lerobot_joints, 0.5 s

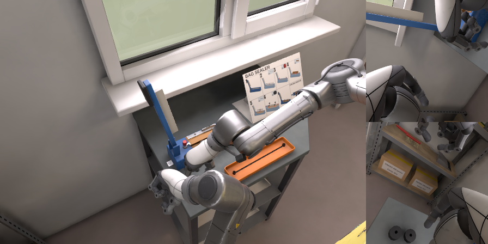R joints 55 41 -86 114 43 -41 22, 501 8 779, 0 -1 -100, 27 96 0, 19, tips 14 26 134, 17 76 135, 7 47 80, -11 44 71. L joints 9 12 -50 126 -41 -111 19, 450 171 872, 10 57 -82, -100 7 -7, 9, tips 17 -33 122, 19 -69 123, 6 -47 80, -11 -44 71. Torso joints 731. Base. Camera 152 238 1506, 60 -32 -73, -52 -85 -5
{"right_j1.pos": 54.7, "right_j2.pos": 40.8, "right_j3.pos": -86.2, "right_j4.pos": 114.3, "right_j5.pos": 42.9, "right_j6.pos": -41.0, "right_j7.pos": 21.6, "right_grip.pos": 19, "right_thumb_x.pos": 14.5, "right_thumb_y.pos": 25.8, "right_thumb_z.pos": 134.1, "right_index_x.pos": 16.6, "right_index_y.pos": 75.6, "right_index_z.pos": 135.2, "right_middle_x.pos": 6.9, "right_middle_y.pos": 46.9, "right_middle_z.pos": 79.9, "right_ring_x.pos": -10.7, "right_ring_y.pos": 43.7, "right_ring_z.pos": 71.4, "left_j1.pos": 9.1, "left_j2.pos": 11.6, "left_j3.pos": -50.2, "left_j4.pos": 126.2, "left_j5.pos": -41.0, "left_j6.pos": -110.6, "left_j7.pos": 18.9, "left_grip.pos": 8, "left_thumb_x.pos": 16.8, "left_thumb_y.pos": -33.0, "left_thumb_z.pos": 121.8, "left_index_x.pos": 18.5, "left_index_y.pos": -69.3, "left_index_z.pos": 123.3, "left_middle_x.pos": 6.4, "left_middle_y.pos": -46.6, "left_middle_z.pos": 79.9, "left_ring_x.pos": -10.7, "left_ring_y.pos": -43.8, "left_ring_z.pos": 71.1, "t1.pos": 731.5, "forward.pos": 0.0, "left.pos": 0.0, "turn_left.pos": 0.0}

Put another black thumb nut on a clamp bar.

{"right_j1.pos": 54.2, "right_j2.pos": 39.4, "right_j3.pos": -87.7, "right_j4.pos": 112.5, "right_j5.pos": 43.8, "right_j6.pos": -39.0, "right_j7.pos": 18.8, "right_grip.pos": 18, "right_thumb_x.pos": 14.3, "right_thumb_y.pos": 25.6, "right_thumb_z.pos": 134.0, "right_index_x.pos": 16.4, "right_index_y.pos": 75.4, "right_index_z.pos": 135.2, "right_middle_x.pos": 6.5, "right_middle_y.pos": 46.9, "right_middle_z.pos": 79.5, "right_ring_x.pos": -10.8, "right_ring_y.pos": 43.7, "right_ring_z.pos": 71.5, "left_j1.pos": 9.1, "left_j2.pos": 11.6, "left_j3.pos": -50.2, "left_j4.pos": 126.2, "left_j5.pos": -41.0, "left_j6.pos": -110.6, "left_j7.pos": 18.9, "left_grip.pos": 8, "left_thumb_x.pos": 16.8, "left_thumb_y.pos": -33.0, "left_thumb_z.pos": 122.2, "left_index_x.pos": 18.3, "left_index_y.pos": -68.3, "left_index_z.pos": 123.1, "left_middle_x.pos": 6.3, "left_middle_y.pos": -46.7, "left_middle_z.pos": 79.6, "left_ring_x.pos": -10.7, "left_ring_y.pos": -43.6, "left_ring_z.pos": 70.4, "t1.pos": 731.5, "forward.pos": -0.1, "left.pos": 0.1, "turn_left.pos": 0.0}
